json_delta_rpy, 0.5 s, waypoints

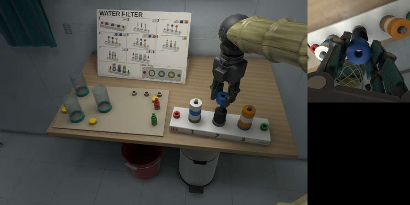R 749 -301 167, 0 -1 -100, -46 -89 1, 38. Base. Camera 159 -322 722, 63 29 -72, 36 -93 -6

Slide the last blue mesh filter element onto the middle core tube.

{"arm": {"position": {"x": 0.7, "y": -1.9, "z": -22.1}, "rotation": {"roll": -0.1, "pitch": -0.1, "yaw": 0.0}, "grip": 0.32}, "base": {"forward": 0.1, "left": 0.0, "turn_left": 0.0}}
